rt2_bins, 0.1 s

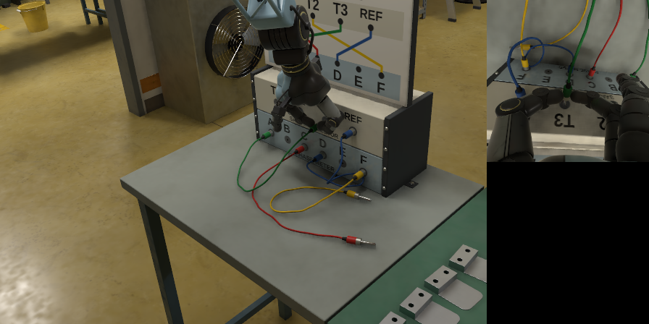R 891 -115 137, 33 9 -94, -25 97 0, 10, tips 0 -19 158, 30 96 176, 0 14 159, -30 94 176. Camera 190 -979 735, 43 74 -52, 83 -55 -10

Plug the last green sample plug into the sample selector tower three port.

0 126 128 128 128 128 128 220 128 126 128 128 134 124 128 130 128 128 134 126
